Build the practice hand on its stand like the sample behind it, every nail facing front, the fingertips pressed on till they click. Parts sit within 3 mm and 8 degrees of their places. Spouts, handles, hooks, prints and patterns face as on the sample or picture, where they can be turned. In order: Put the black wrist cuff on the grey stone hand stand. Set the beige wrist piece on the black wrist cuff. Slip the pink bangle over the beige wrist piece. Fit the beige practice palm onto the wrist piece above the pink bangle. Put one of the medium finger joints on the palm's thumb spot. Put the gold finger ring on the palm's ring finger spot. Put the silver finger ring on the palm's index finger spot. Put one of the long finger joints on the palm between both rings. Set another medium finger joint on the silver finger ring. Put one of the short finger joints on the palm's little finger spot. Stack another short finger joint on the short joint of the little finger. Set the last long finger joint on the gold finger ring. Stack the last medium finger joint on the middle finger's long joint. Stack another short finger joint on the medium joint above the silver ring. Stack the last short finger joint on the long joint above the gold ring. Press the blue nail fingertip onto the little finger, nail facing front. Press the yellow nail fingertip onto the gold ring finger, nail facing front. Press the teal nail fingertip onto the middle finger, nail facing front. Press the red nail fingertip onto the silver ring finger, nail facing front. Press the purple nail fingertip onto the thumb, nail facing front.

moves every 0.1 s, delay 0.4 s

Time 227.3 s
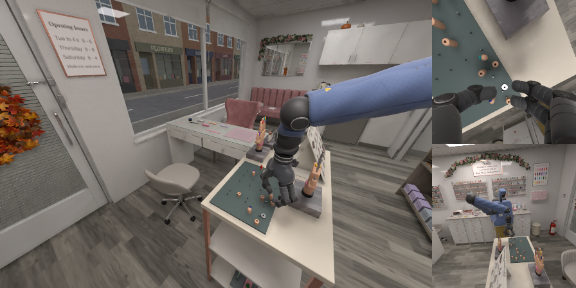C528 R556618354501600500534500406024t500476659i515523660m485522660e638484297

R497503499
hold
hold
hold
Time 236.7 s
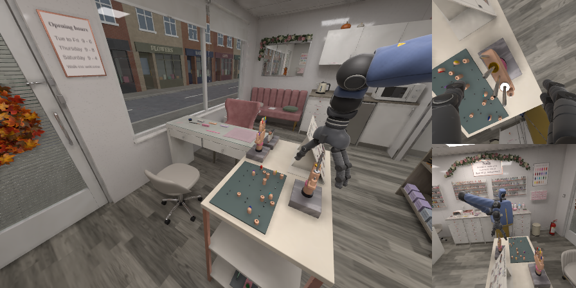C528 R602589368500600500539500408152t500409677i515589678m485589678e651476272

R498460501t500506500i500489500m500489500e488483493
R496461503t500506500i500489500m500489500
R491468511t500506500i500488500m500488500
R485476520t500507500i500488500m500488500
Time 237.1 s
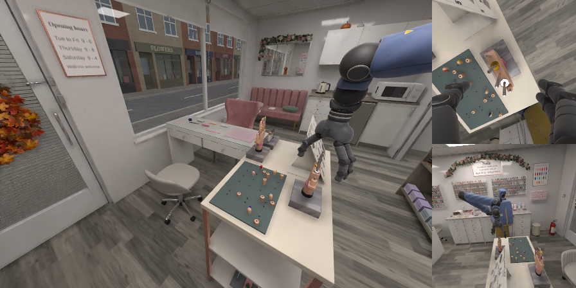C528 R602581368500600500539501408136t500420677i515578678m485578678e650473270

R479488527t500508500i500488500m500488500
R477498530t500509500i500488500m500488500
R477506530t500509500i500488500m500488500
R478509530t500509500i500488500m500488500e479505531
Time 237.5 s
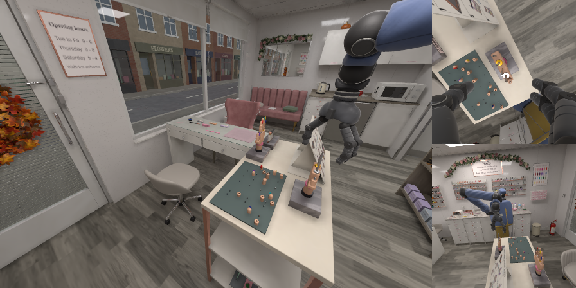C528 R601566370500600501539501408114t500428677i515564678m485565678e644466268

R478510529t500510500i500488500m500488500
R477510529t500510500i500488500m500488500
R478510529t500509500i500488500m500488500
R478511529t500511500i500488500m500488500
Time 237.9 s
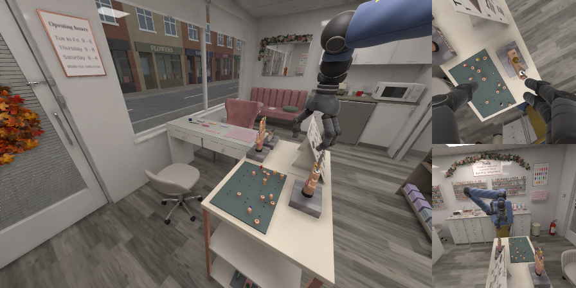C528 R593564382500600500539500408089t500438677i515549678m485550678e635465280

R478513529t500512500i500488500m500488500
R479515528t500512500i500489500m500489500
R481519525t500513500i500495500m500495500
R483524522t500513500i500496500m500496500
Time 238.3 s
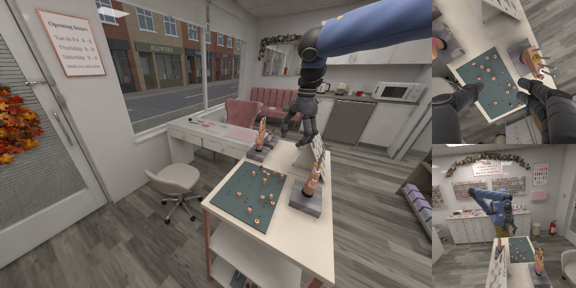C528 R584569395500600500539500408063t500450677i515535678m485536678e625467292

R487530515t500513500
R492533509t500502499i500496499m500496499e498519518
R495537504t500501499
R497536501t500503500i500499500m500499500
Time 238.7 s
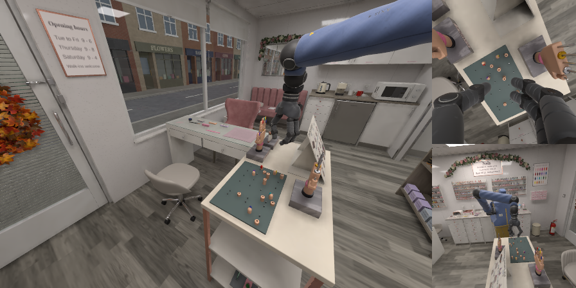C528 R575577408500600500539500408034t500466677i515522678m485523678e616474306

R499537499t500506499i500499500m500499500
R499537499
R499537499500500500500t500502500i500501500m500501500
R499537499
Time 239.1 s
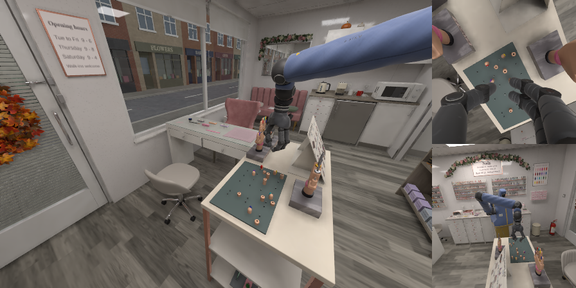C528 R572590411500600500539500408024t500473676i515519678m485520678e616479311

R499537499
R499534499e503520511
R499526499
R498517499
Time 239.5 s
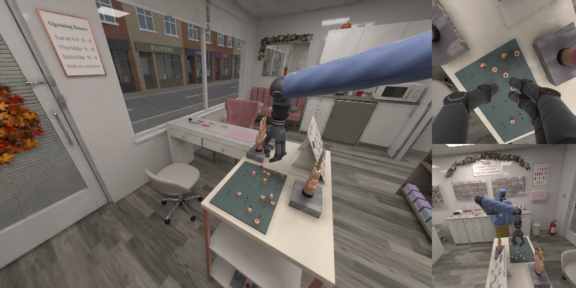C528 R572606411500600500539500408018t500478676i515519678m485519678e619488315

R498509499
R499504499
hold
hold
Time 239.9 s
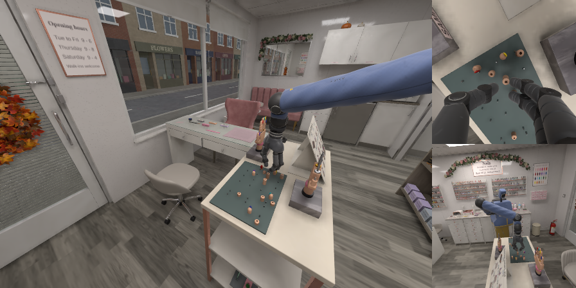C528 R572621411500600499539499408019t500478676i515520678m485520678e621495319

hold
R499506499
R500513499500500499500
R500515499
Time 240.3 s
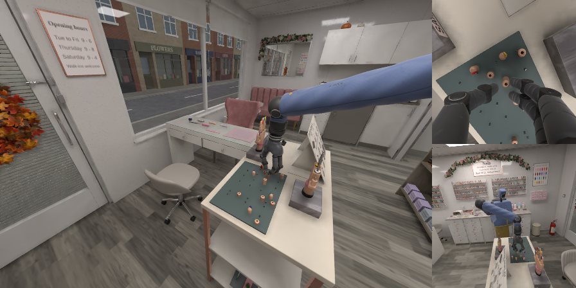C528 R572624411500600500539500408019t500478676i515520678m485520678e622497320

R499511499t500504500i500496500m500496500
R499506499t500505500
R499503499i500496500m500496500
Rt500505500i500496500m500495500
R499500499t500505500i500496500
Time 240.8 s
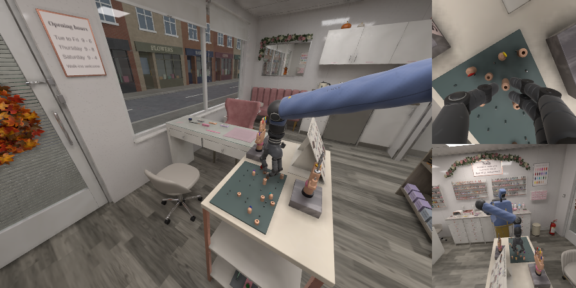C528 R573628411500600500539500408019t500478676i515520678m485520678e622500321

Ri500496500m500495500
Rt500501500i500499500m500499500
Rt500503499i500498499m500498499
hold
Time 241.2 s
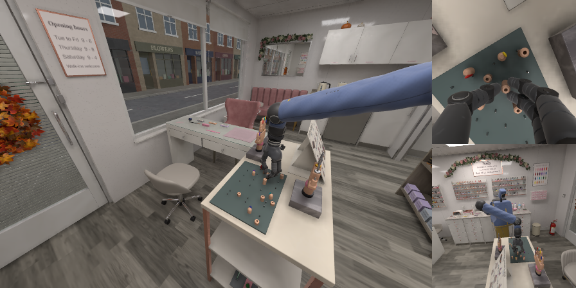C528 R573630411500600500539500408010t500484676i515516678m485516678e622501321

Rt500504498i500497499m500497499
hold
R499495500
R499487499
R501476496
R506468490500499500500
R513461483500495500500e510476479
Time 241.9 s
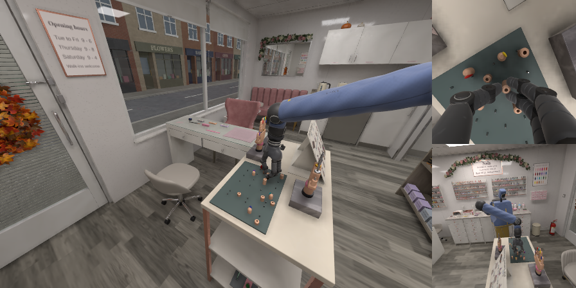C528 R573630411500600500539500408006t500486677i515514678m485514678e622501321

R517457477500491500500e512471473
R519454475500488500500e513470469
R520454475500487500500e513472469
R521454474499487500500e512472468
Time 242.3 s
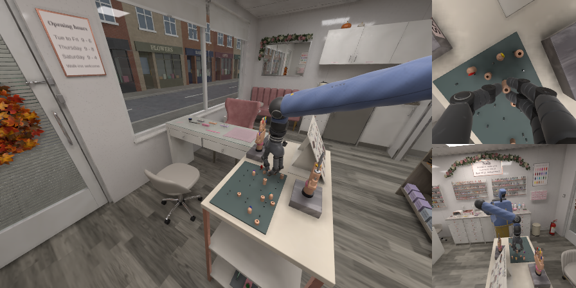C528 R574622409500600500540500408006t500486676i515514678m485514678e624496318

R521454474499488500500e510473467
R520455474499488500500
R520454475499487500500
R520454475499487500500
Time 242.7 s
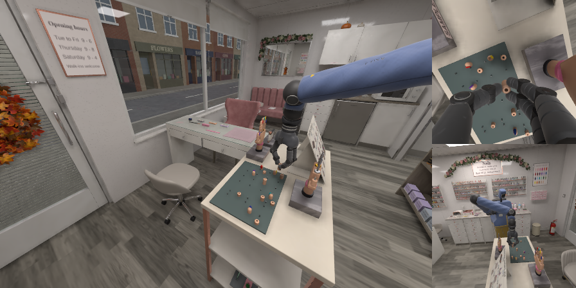C528 R582604400500600501554501416006t500486676i515514678m485514678e630483304

R520454474499487499500
R520455474499488499500e501476466
R519458476499489500500e500478468
R516464479499491500500
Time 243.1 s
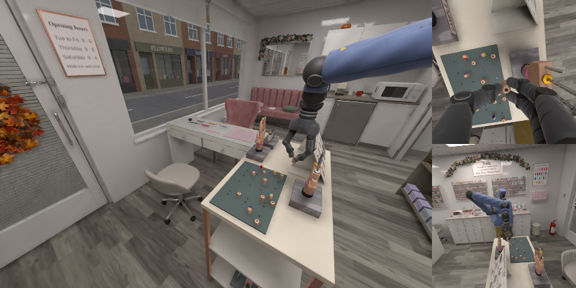C528 R591586389500600501568501427006t500486676i515514678m485514678e634472289

R513474483500494500500
R509485488500497499500
R505498493
R501504497
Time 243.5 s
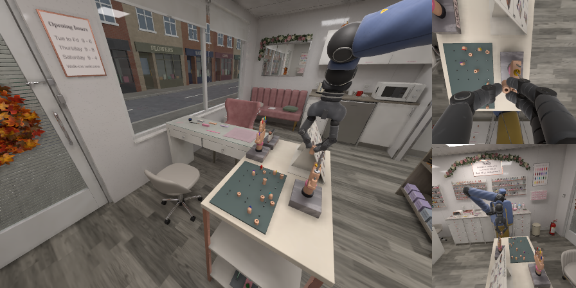C528 R600568379500600501580501440006t500486676i515514678m485514678e636462274

R499504499499500500500
R499502499
hold
R498500498
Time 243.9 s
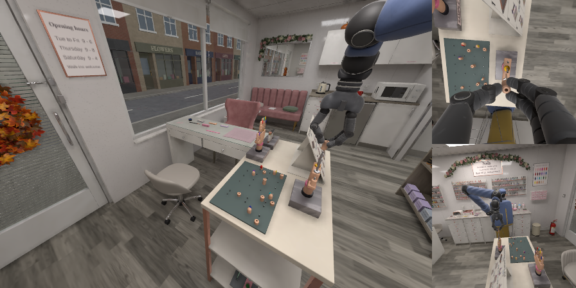C528 R605561374500600501583501444006t500486676i515514678m485514678e637459267

hold
hold
hold
R499500500
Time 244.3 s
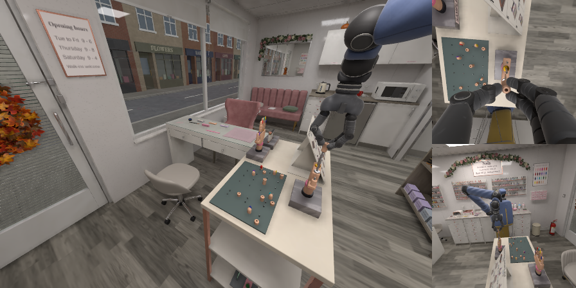C528 R605563373500600500583500445006t500486676i515514678m485514678e637459267

R499501499
R499503498
R499503498
R499503499
R499503500
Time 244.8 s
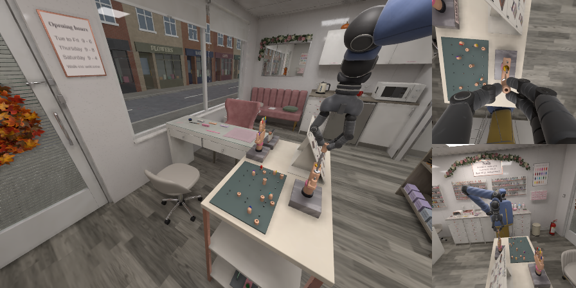C528 R605563373500600500583500444006t500486676i515514678m485514678e638459267

R498504500
R498503500
R498502499
hold
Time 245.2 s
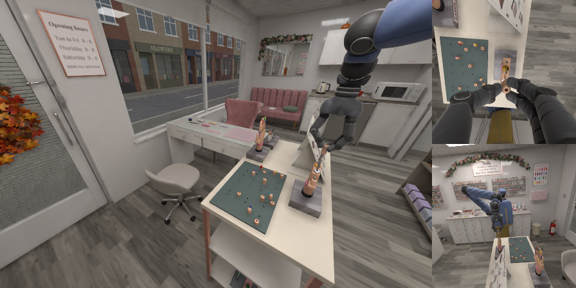C528 R605565373500600500583500445006t500486676i515514678m485514678e638460267

hold
hold
R498506500
R498514500
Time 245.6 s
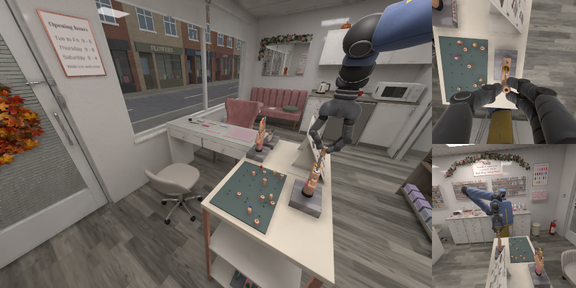C528 R605567373500600500583500445006t500486676i515514678m485514678e639461268

R499521499t500503499m500496498
R499523499
R498523499
R498521499e512516508
R498518499e514519508
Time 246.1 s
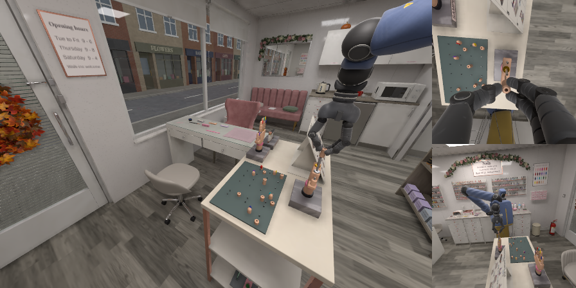C528 R605571373500600500583500444006t500486676i515514678m485514678e641464270

R499513499t500502499i500498499m500498499e513518507
R499507499t500501500i500499500m500499500e508512505
R498502499t500499500i500501500m500501500e504506503
Rt500498500i500503500m500502500
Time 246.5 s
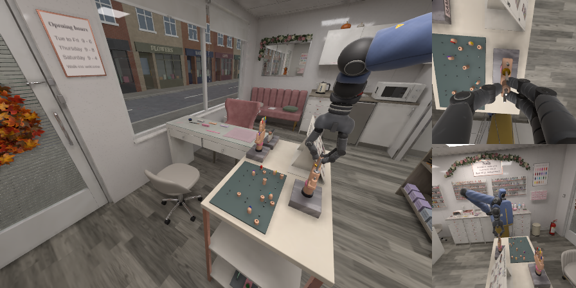C528 R605580373500600500583500444006t500486677i515514678m485514678e644468272

Rt500497500i500504500m500504500
Rt500496500i500504500m500504500
Rm500502500
R499497500m500501500
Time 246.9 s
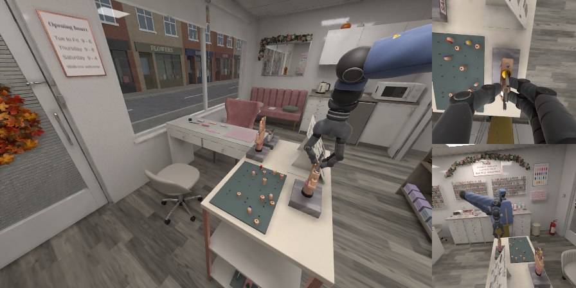C528 R605584373500600500583500444007t500485677i515514678m485515678e647472273

R499487500t500499500
R498474499
R498459499
R498451499
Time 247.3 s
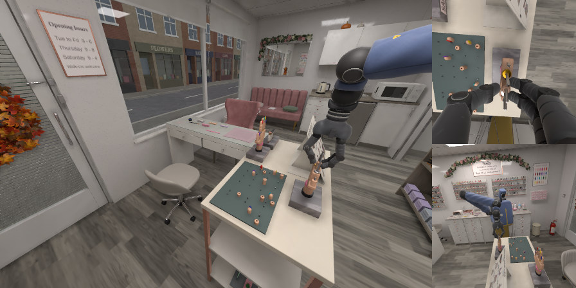C528 R605584373500600500583500445015t500481677i515518678m485518678e647472273

R497455503e483481495
R495467508
R493488518500498499500
R490508528500496499500t500498500i500502500m500502500
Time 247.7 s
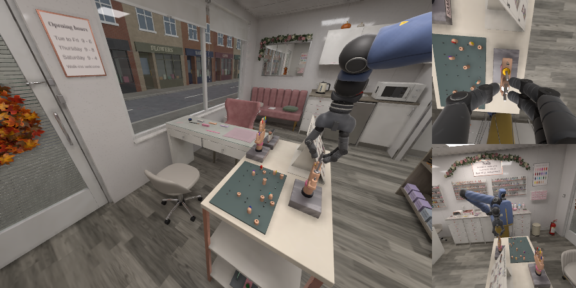C528 R605575373500600500583501444016t500480677i515519678m485518678e645468271

R488526534500494500500
R487535535500492500500
R487540534500492500500
R486540534501492500500
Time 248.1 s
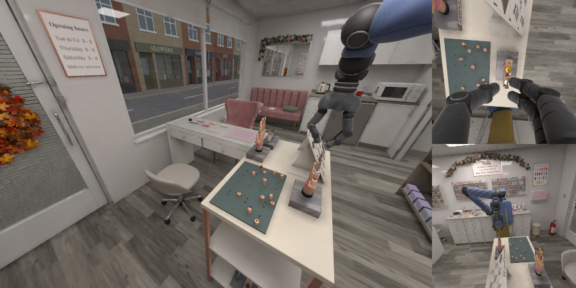C528 R604562377500600501584500445016t500480677i515519678m485518678e638462272

R486540533501492500500e487522537
R487540532501492500500
R488543530502492500500e495533536
R490547526502493500500e503542534
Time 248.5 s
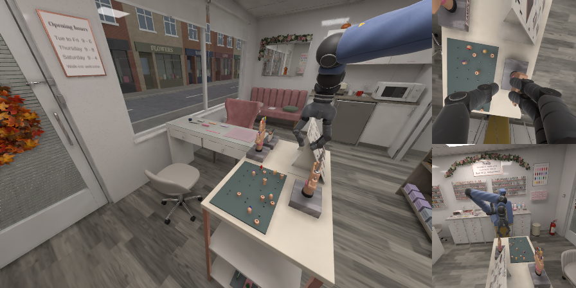C528 R598578393500600499589500455020t500478677i515521678m485520678e631471291

R494551518e506541529
R495551511e506536523
R496547504
R497539500
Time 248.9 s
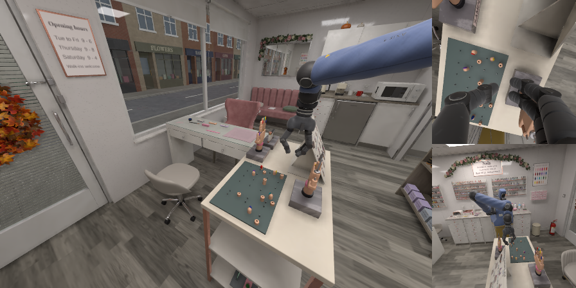C528 R594593405500600499594500465020t500478677i515521678m485520678e628478302

R499528498e510526509
R499518498e512526507
R500509499e508519505
R499504500e503511504
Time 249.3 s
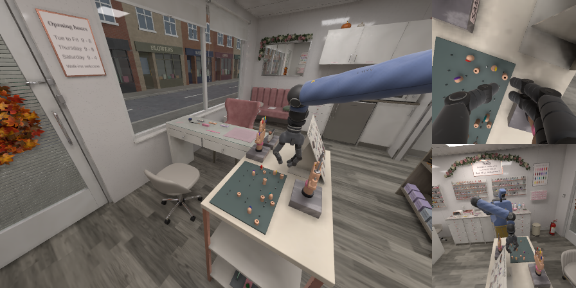C528 R592614411500600500595500468020t500478677i515521678m485520678e629492311

Re500505503
R498498499
hold
hold
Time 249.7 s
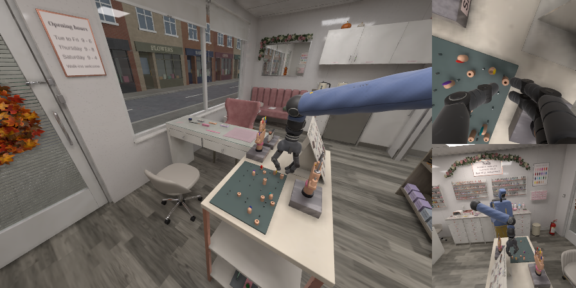C528 R592623410500600500595500468020t500478677i515521678m485520678e633501313

hold
hold
R498509499499500499500
R498519498
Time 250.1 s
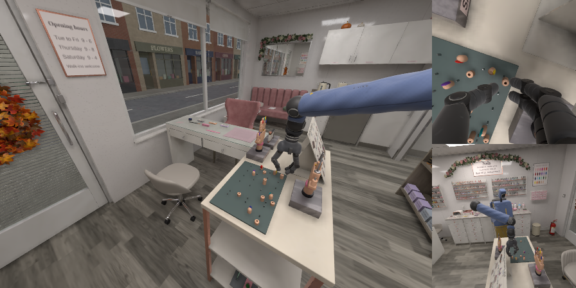C528 R592623411500600501595501468020t500478677i515521678m485520678e634501313

R498522498
R499516499t500505500i500496500m500496500
R499509499t500506500i500495500m500495500
R499504499t500506500i500495500m500495500
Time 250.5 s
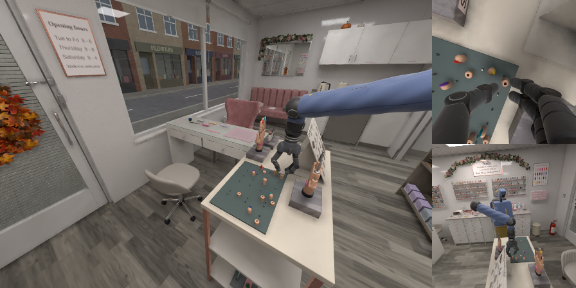C528 R592626411500600500595500468020t500478677i515521678m485520678e633502314

Rt500506500i500495500m500495500
Rt500506500i500495500m500495500
Rt500501500i500494500m500499500
Rt500503498i500498499m500498499
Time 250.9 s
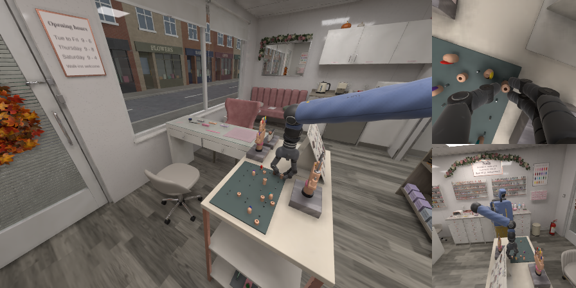C528 R592633410500600499595500468012t500483677i515517678m485517678e634506316

R499500499
Rt500504498
hold
Ri500498499
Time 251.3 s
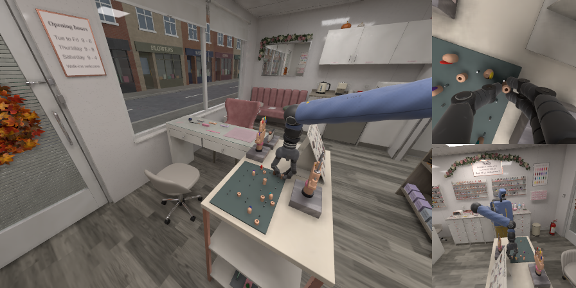C528 R592633410500600500595500468006t500485678i515514679m485515679e634506316

R499492500
R499481500
R498465500
R498451499
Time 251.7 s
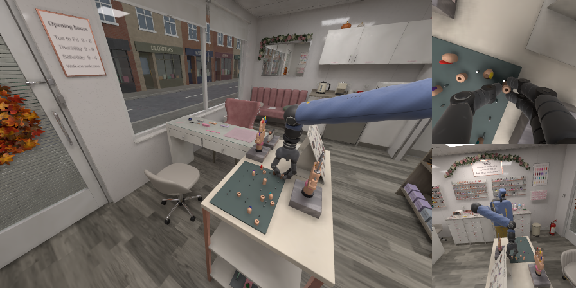C528 R592633410500600500595500468006t500486677i515514678m485514678e634507316

R499443499
R499442499
R499444497
R500446492e492472486
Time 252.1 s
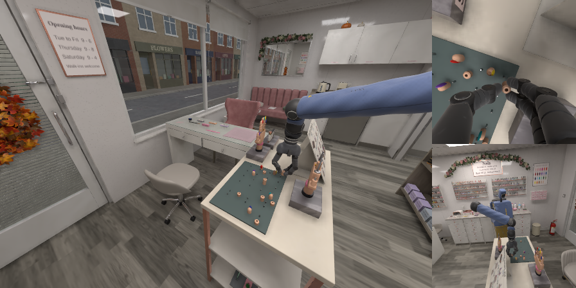C528 R592624410500600500595500468006t500486677i515514678m485514678e634503314

R502450485500504500500e498474482
R504456478500511500500
R505465473499516500500e507481478
R506470470499518500500e505477474
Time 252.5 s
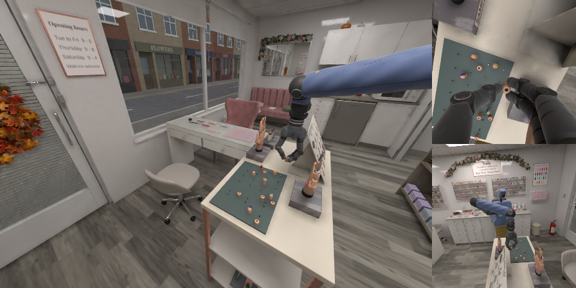C528 R592600409500600500595500468006t500486677i515514678m485514678e631491309

R505472468499519500500e508479472
R505472466500519500500e507479470
R507473465499520500500e507479469
R507473465499520500500e510484470
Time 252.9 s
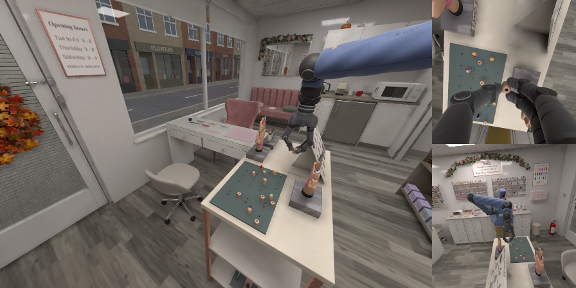C528 R595582399500600500586500449006t500486677i515514678m485514678e633477296

R506474465499519500500e514490471
R507476465500519500500e509486468
R506482467499516500500e505484469
R504490470499511500500e507491475
